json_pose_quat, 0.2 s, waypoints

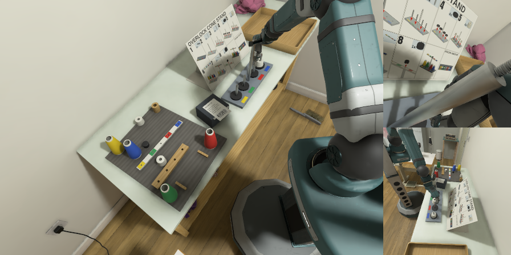R 99 -671 945, 0 1 -100, 4 -100 -1, 32, tips 15 22 124, 21 69 125, 4 69 125. Base. Camera 380 178 1636, 7 -55 -83, -99 4 -11
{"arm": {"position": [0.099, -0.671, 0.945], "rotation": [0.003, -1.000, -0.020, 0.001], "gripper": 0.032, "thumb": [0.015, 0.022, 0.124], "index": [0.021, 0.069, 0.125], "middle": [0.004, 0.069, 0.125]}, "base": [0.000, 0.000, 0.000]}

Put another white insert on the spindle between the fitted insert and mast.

{"arm": {"position": [0.099, -0.671, 0.934], "rotation": [0.002, -1.000, -0.021, 0.001], "gripper": 0.017, "thumb": [0.015, 0.028, 0.124], "index": [0.021, 0.065, 0.125], "middle": [0.004, 0.067, 0.124]}}
